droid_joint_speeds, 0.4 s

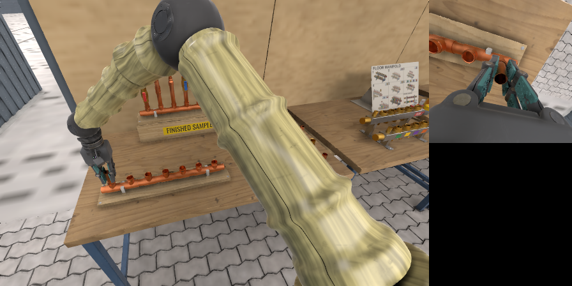R joints 125 -15 39 79 -30 -52 52, 743 246 98, 0 0 -100, -3 100 0, 18. Torso joints 598. Base. Head -14 37. Camera 135 -21 649, 78 -19 -60, -24 -97 0

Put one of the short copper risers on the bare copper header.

[-0.01, -0.01, -0.02, 0.00, 0.00, 0.03, 0.00, 1.00, -0.001, 0.000, 0.000, 0.000, 0.00, 0.00]
